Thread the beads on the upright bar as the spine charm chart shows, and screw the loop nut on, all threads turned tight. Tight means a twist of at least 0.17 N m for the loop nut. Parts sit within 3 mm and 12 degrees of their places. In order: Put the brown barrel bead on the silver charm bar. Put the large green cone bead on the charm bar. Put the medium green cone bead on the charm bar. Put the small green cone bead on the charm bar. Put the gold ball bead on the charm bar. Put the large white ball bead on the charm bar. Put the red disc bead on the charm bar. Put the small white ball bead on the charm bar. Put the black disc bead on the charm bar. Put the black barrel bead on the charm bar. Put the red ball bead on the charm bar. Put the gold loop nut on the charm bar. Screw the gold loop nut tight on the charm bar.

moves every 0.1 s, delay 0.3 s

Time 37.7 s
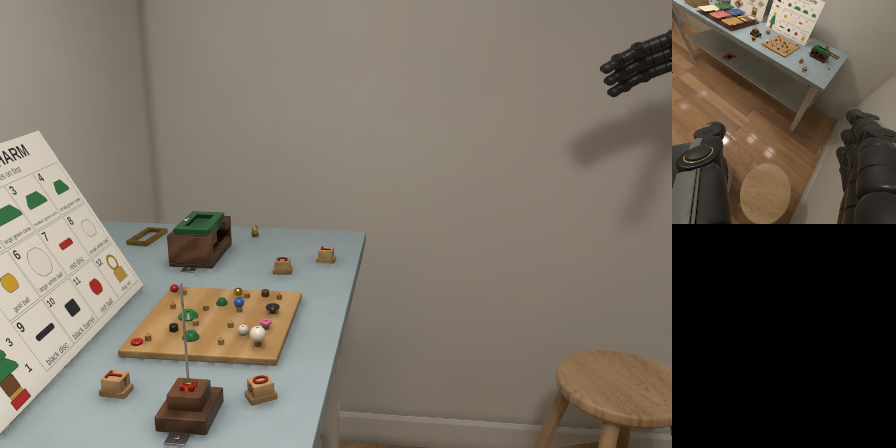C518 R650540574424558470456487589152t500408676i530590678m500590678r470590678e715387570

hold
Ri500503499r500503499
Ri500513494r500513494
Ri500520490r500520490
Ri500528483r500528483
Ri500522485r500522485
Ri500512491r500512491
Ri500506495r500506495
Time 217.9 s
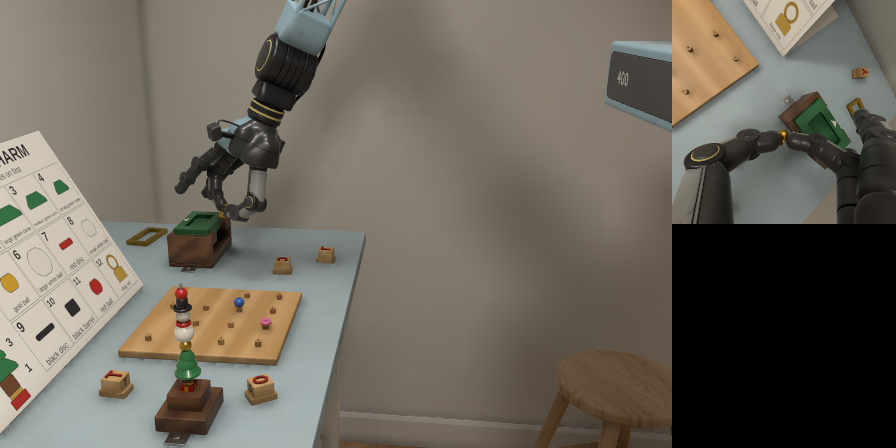C518 R449590533461592491423473558007t500483658i530598675m500513660r470597675e537429521

R479500458510449501500
R480499455510449503500
R483500456509449504500
R485499456508449504500
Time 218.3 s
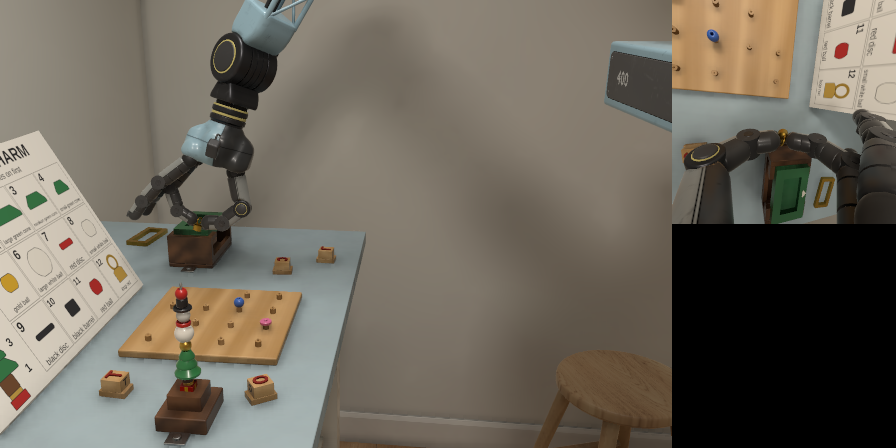C518 R440590516473594481405470487007t500483658i530598675m500513660r470597675e529434515

R487498457506448504500
R490498456505448504500
R494498457504448503500
R496496457504448502500
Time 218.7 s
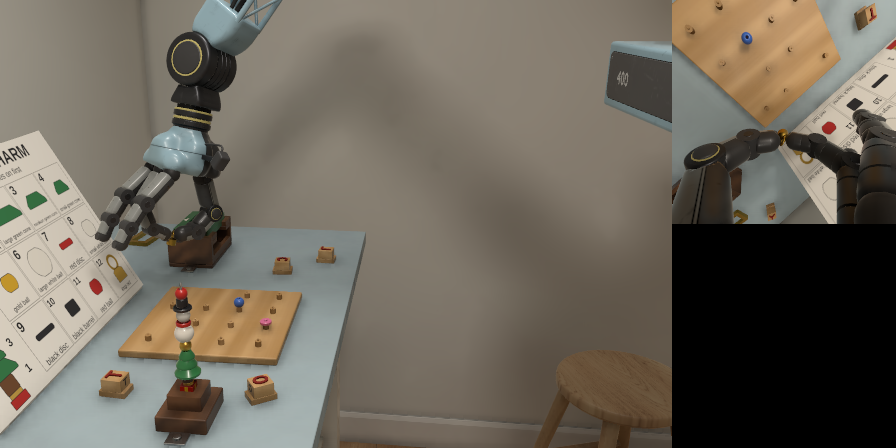C518 R434590498484596476442471424007t500483658i530598675m500513660r470597675e524438513

R500495457504448501500
R504493456505448501500
R510490453506449501500
R514486449506449502500
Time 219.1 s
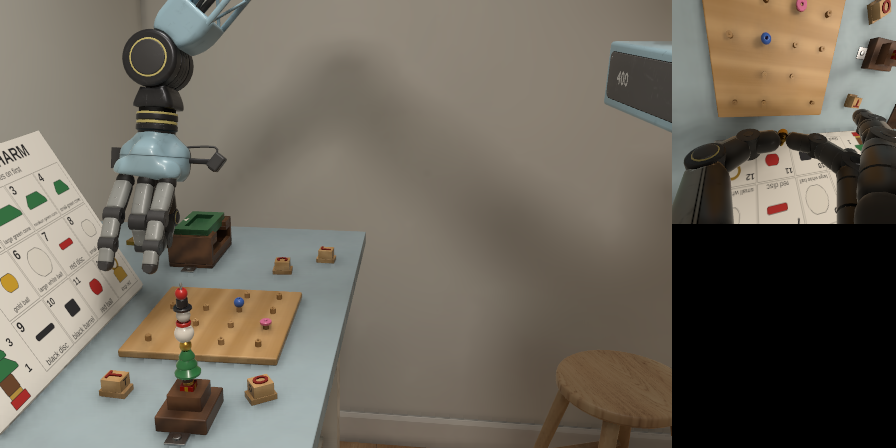C518 R433589481500597475512475404007t500483658i530598675m500513660r470597675e518443509

R520481443506449503500
R524477440506450504500
R529474437505453505500
R531473438504458506500
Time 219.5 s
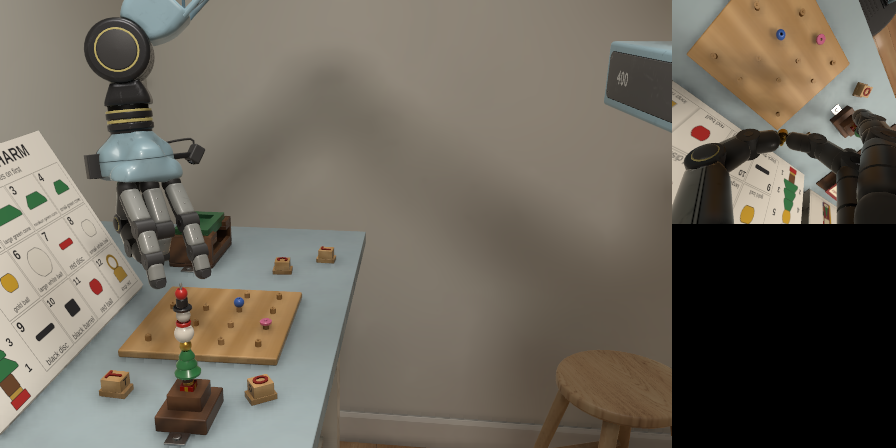C518 R438585464510598486568483429007t500483658i530598675m500513660r470597675e515441502

R530475443502464506500
R528478449501469505500
R524485456500476503500
R519491463500482502500
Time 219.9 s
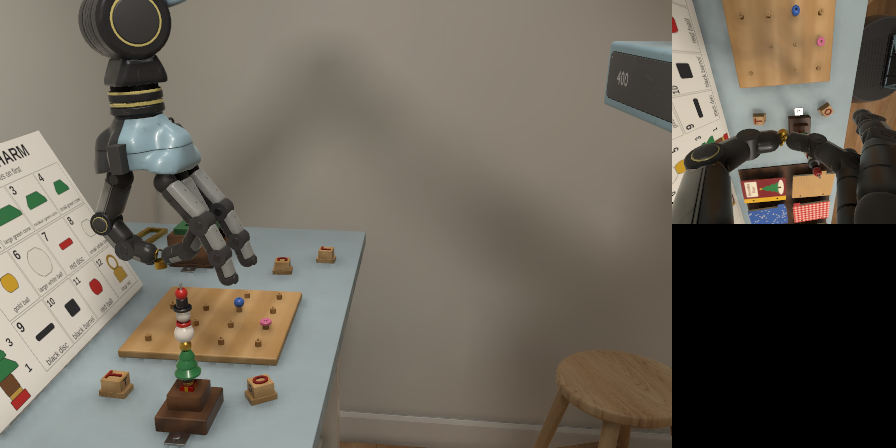C518 R449574439506600499599494484007t500483658i530598675m500513660r470597675e515427488

R513498473499488502500
R507502481499493501500
R503503491
Rt500503499m500494496
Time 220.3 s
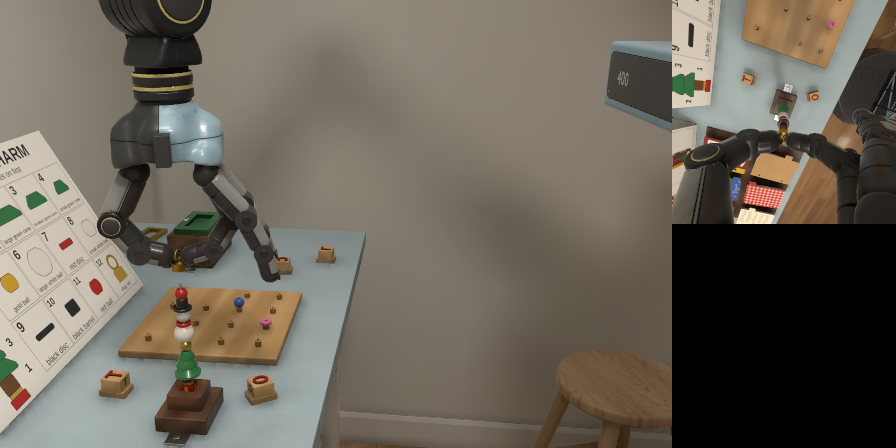C518 R458569422501600501599499517007t500483658i530598675m500513660r470597675e517418479

R500500500
hold
hold
hold
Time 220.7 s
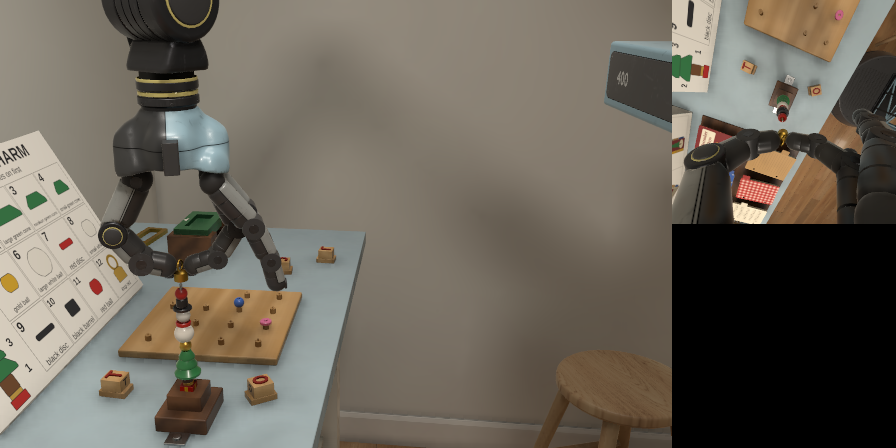C518 R460570419500600500598500521006t500483658i530598675m500513660r470597675e516418477

hold
hold
hold
R500500501
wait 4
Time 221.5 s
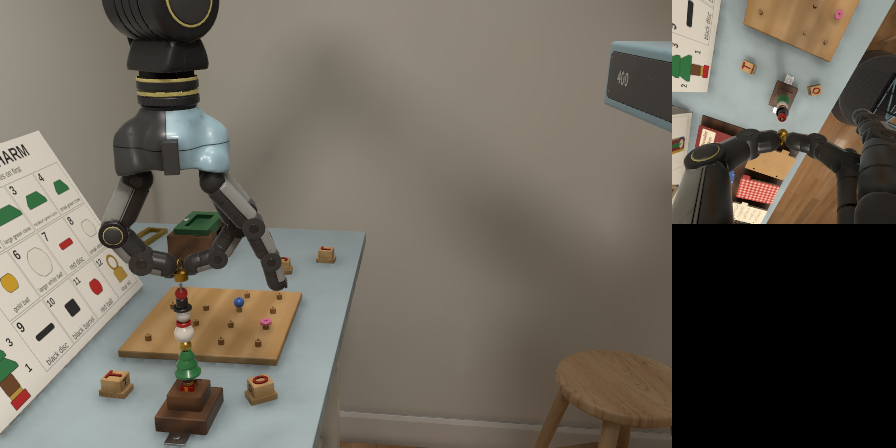C518 R460570419500600500598500521006t500483658i530598675m500512660r470597675e516418477

hold
R499500504
R497500508
R497503508
R498505505
hold
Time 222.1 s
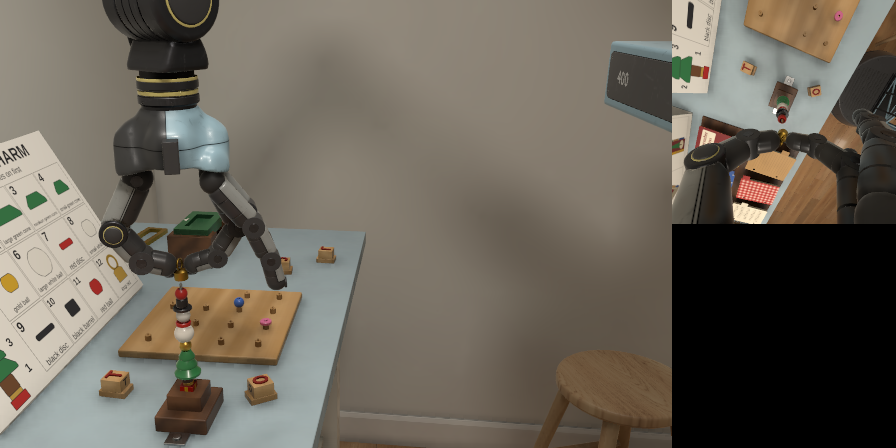C518 R459570420500600500598500521006t500483658i530598675m500512660r470597675e516418478

R500501501
hold
hold
Rt500504498i500499500m500493496
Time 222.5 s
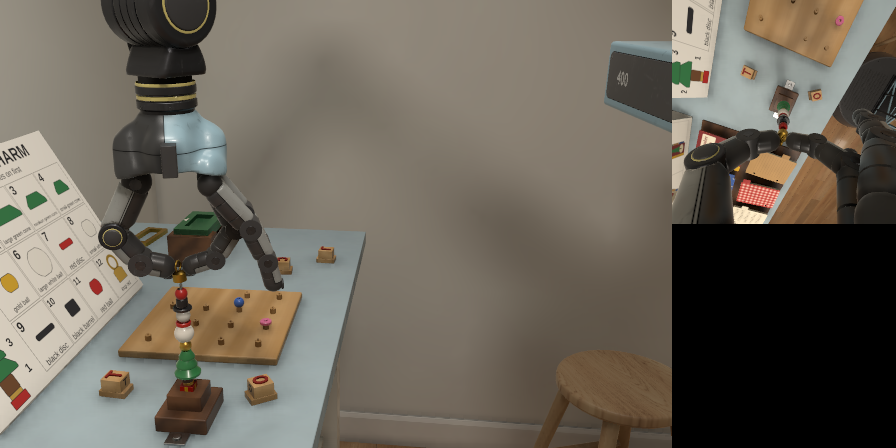C518 R459571422500600500598500521006t500483658i530598675m500512660r470597675e516419479

R500501500t500505498i500498500m500492496r500499501
R500502500i500498501
R500503500r500498501
R500502500i500499501
R500502500
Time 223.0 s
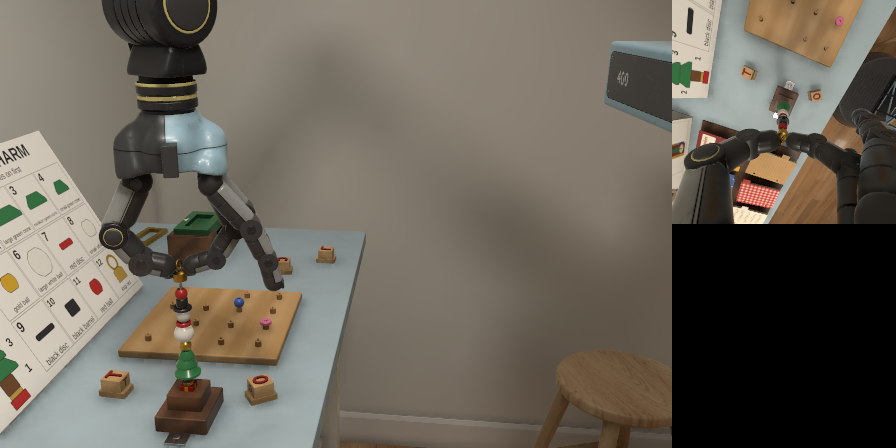C518 R459571422500600500598500521006t500483658i530596675m500512660r470597675e516419479

R500502500
R500502500
R500502500
hold
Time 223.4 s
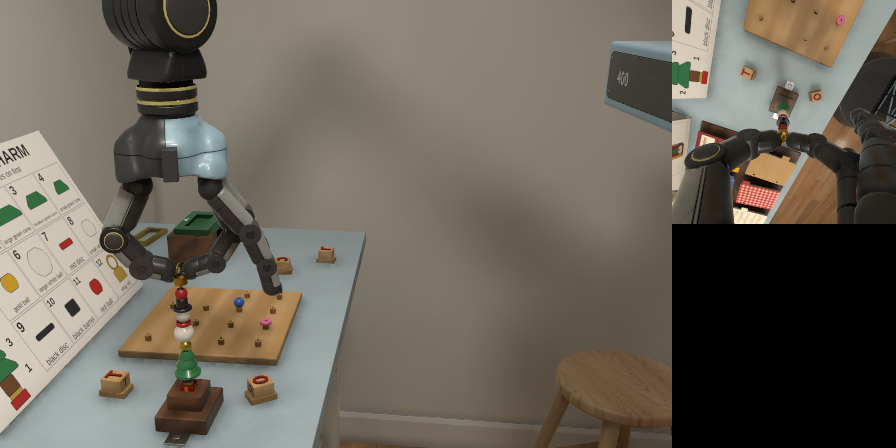C518 R459572422500600500598500521006t500483658i530595676m500513660r470595676e515420478

R500502500
hold
hold
hold
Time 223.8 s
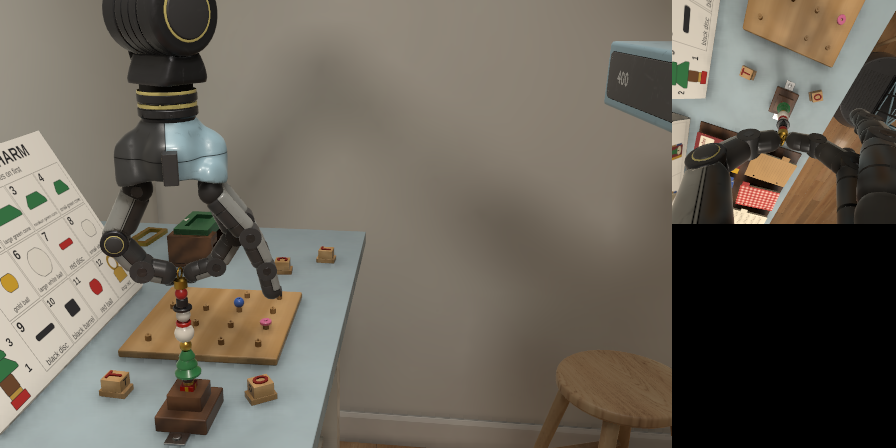C518 R458573422500600500598500521006t500483658i530595676m500513660r470595676e515420478

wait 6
R500501500500511500500
R500501500500524500500
R500501499500538500500
R500501500500546500500
R500501500500551500500
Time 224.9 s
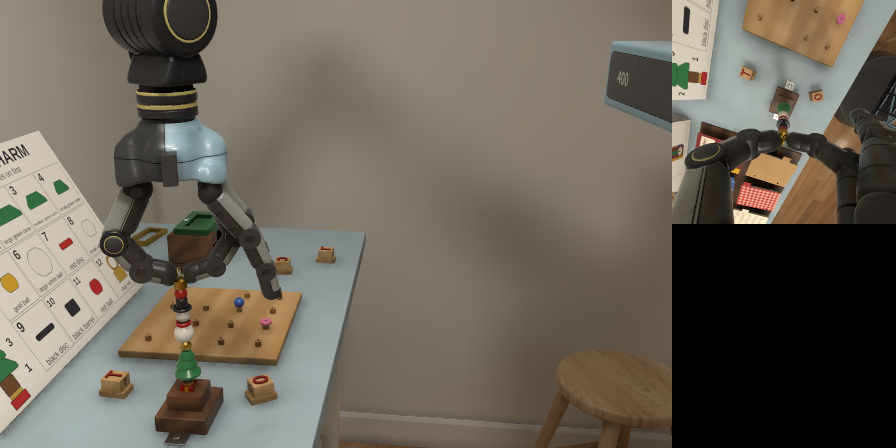C518 R458573422500600500599500516006t500483658i530595676m500513660r470595676e515420478

R500501500500553500500
R499500500500554500500
R499500500500554500500
R499500500500553500500
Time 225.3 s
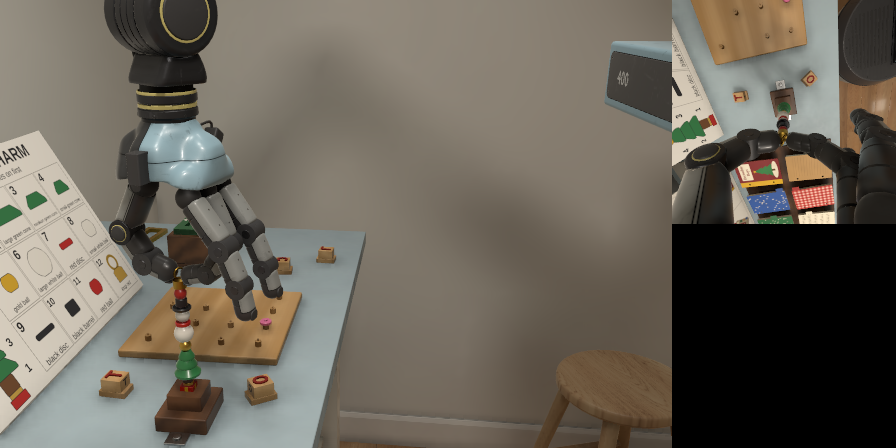C518 R458573422500600500590500456006t500483658i530595676m500513660r470595676e515415469

R500500500500554500500
R499500500500555500500
R499500500500557499500
R499500501500558500500
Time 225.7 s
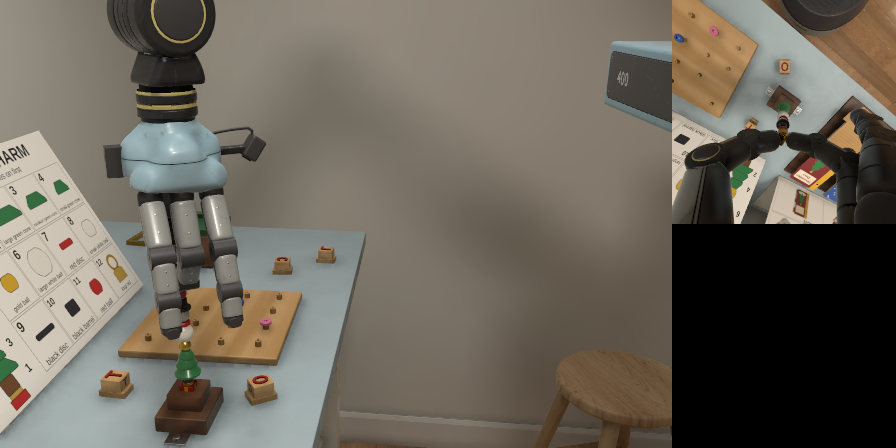C518 R458573422500600500534500406006t500483658i530595676m500513660r470595676e516410457

R500500501500558500500
R501500501500558500500
R500500500500558500500m500491494
R500500501500558500500
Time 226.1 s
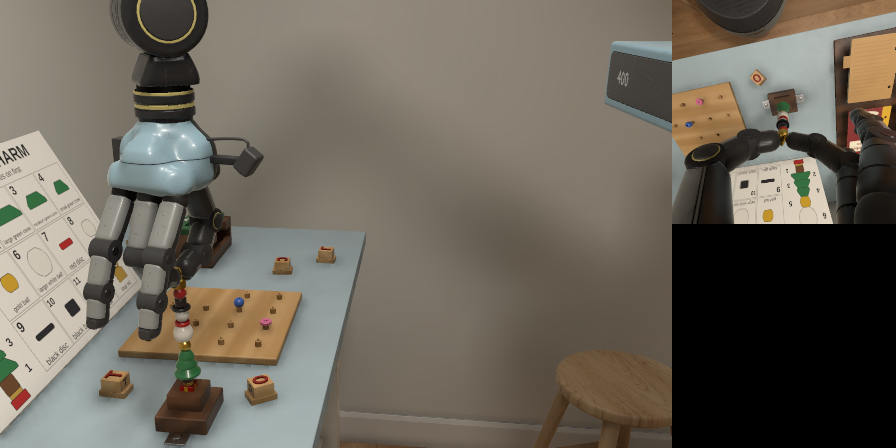C518 R458573422500600500455500410006t500483658i530595676m500513660r470595676e517407445

R500500500500558500500
R500500501500558500500
R500500500500558500500
R501500500500558500500
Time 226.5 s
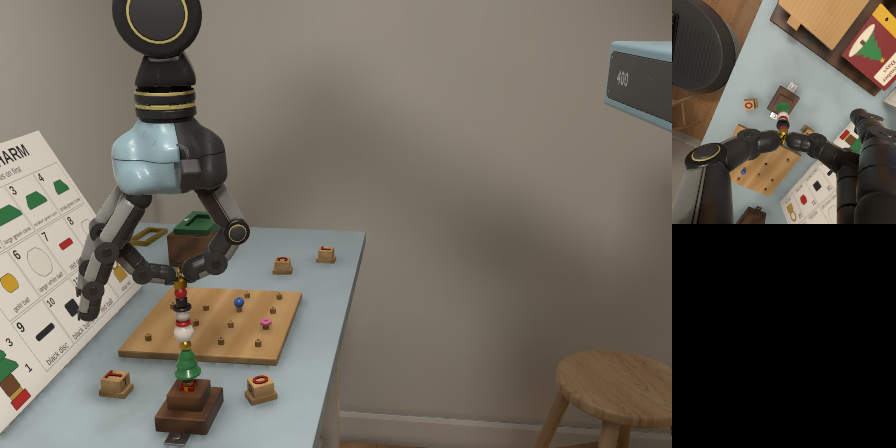C518 R458573422500600500401500483006t500483658i530595676m500513660r470595676e519406430

R501500500500558500500
R501500500501558500500
R501500500501558500500
R501499499500558501500
